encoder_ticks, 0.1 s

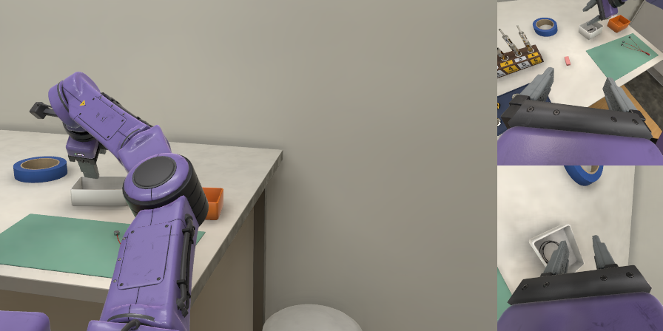R joints 115 5 77 48 71 74 -63, 737 -16 75, 67 12 -73, 74 -7 67, 46. L joints 99 84 120 114 94 79 -33, 480 268 155, 60 -60 -53, -72 -69 -4, 94. Torso joints 405. Camera -385 -396 440, 95 6 -31, 7 -100 0
3362,2104,2924,2591,2860,2891,1327,46,3179,3001,3417,3346,3123,2952,1678,94,405

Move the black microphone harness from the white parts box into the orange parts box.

3343,2114,2970,2543,2920,2923,1317,46,3179,3000,3417,3346,3122,2953,1678,94,405
